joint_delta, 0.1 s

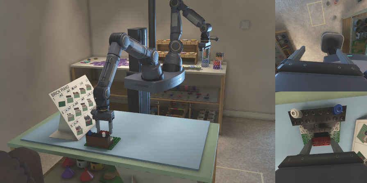R joints 87 46 2 74 -4 39 -9, 96 -709 64, 0 0 -100, -96 -27 0, 63. L joints 25 -9 20 132 -21 56 7, 272 263 317, 0 0 -100, 0 -100 0, 110. Torso joints 582. Base. Camera 1016 -1683 719, -55 78 -31, 82 57 -3

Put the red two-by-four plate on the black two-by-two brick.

R500505499498500498500489 L500500500500500500501500 B500500500
